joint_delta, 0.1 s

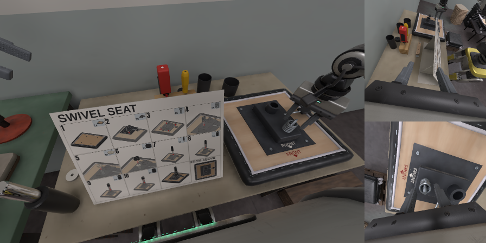R joints 77 95 -88 114 -94 79 -101, 320 -445 877, 0 0 -100, 86 51 0, 44. L joints 126 65 -121 88 -27 81 -75, 435 252 1101, -6 -76 -64, -100 5 3, 58. Torso joints 384. Base. Head -12 52. Camera 113 -15 1249, 60 -13 -79, -21 -98 0

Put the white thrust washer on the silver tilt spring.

R522507540507525558497500 L447451493376470537442500 B500500500
